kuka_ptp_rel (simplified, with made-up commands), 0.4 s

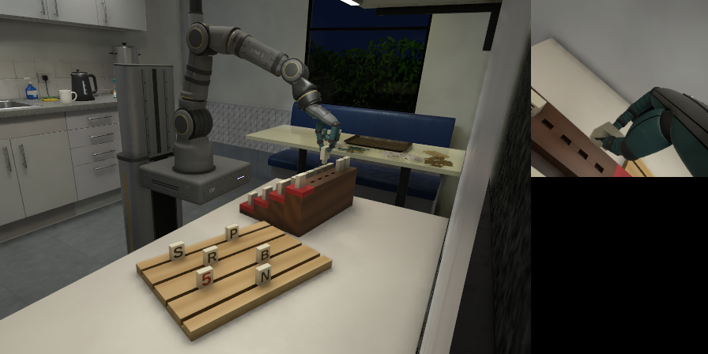R joints 2 5 5 106 -15 32 23, 527 9 1061, 1 0 -100, 98 -17 1, 2, tips 13 29 104, 13 50 105, 5 38 54. Torso joints 550. Base. Camera 848 -833 1274, -49 81 -32, 85 52 4

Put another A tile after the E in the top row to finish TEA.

PTP_REL {A1 -4.91, A2 2.76, A3 1.27, A4 -0.76, A5 -6.71, A6 -0.04, A7 9.53}
GRIP(0.0)
SET_middle({middle_x 0.0, middle_y -0.2, middle_z -1.1})
